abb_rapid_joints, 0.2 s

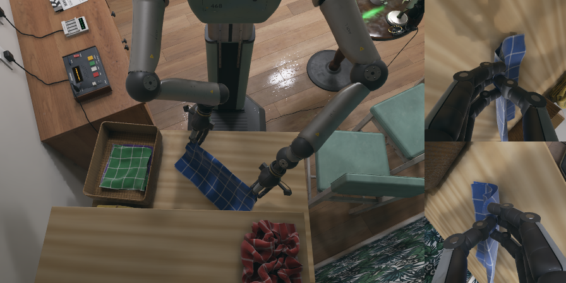R joints 75 9 -130 108 -78 -46 56, 395 -147 851, 39 -26 -88, -73 50 -47, 0, tips 0 -8 144, 23 -2 145, 0 8 148, -23 -4 145. L joints 68 32 -106 77 -32 -8 -101, 614 105 850, 29 -35 -89, 56 -69 46, 0, tips 0 8 145, 23 5 144, 0 -8 149, -23 4 144. Torso joints 882. Base. Camera 874 -40 2008, -38 -3 -93, -1 100 -3
T_ROB_R: MoveAbsJ [74.7,9.0,-130.2,108.1,-78.4,-46.1,55.8], vmax, fine, tool0;
T_ROB_R: g_MoveTo 0.0;
T_ROB_R: Set_thumb [0.0,-8.0,144.4];
T_ROB_R: Set_index [23.0,-1.6,144.5];
T_ROB_R: Set_middle [0.0,8.1,148.4];
T_ROB_R: Set_ring [-23.0,-3.7,145.2];
T_ROB_L: MoveAbsJ [68.1,31.7,-105.5,77.2,-32.1,-8.3,-101.1], vmax, fine, tool0;
T_ROB_L: g_MoveTo 0.0;
T_ROB_L: Set_thumb [0.0,8.2,145.0];
T_ROB_L: Set_index [23.0,4.9,144.4];
T_ROB_L: Set_middle [0.0,-7.7,149.3];
T_ROB_L: Set_ring [-23.0,4.4,144.2];
Set_torso [881.9];
Set_base [0.0,0.0,0.0];

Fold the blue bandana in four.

T_ROB_R: MoveAbsJ [71.9,6.4,-130.7,105.8,-79.2,-47.2,57.7], vmax, fine, tool0;
T_ROB_R: g_MoveTo 0.5;
T_ROB_R: Set_thumb [0.0,1.3,140.3];
T_ROB_R: Set_index [23.0,-1.3,144.3];
T_ROB_R: Set_middle [0.0,-3.0,144.4];
T_ROB_R: Set_ring [-23.0,-5.2,144.4];
T_ROB_L: MoveAbsJ [66.2,33.7,-106.2,78.4,-29.0,-8.8,-102.8], vmax, fine, tool0;
T_ROB_L: Set_thumb [0.0,-2.7,140.0];
T_ROB_L: Set_index [23.0,4.5,144.0];
T_ROB_L: Set_middle [0.0,4.9,144.5];
T_ROB_L: Set_ring [-23.0,4.9,144.1];
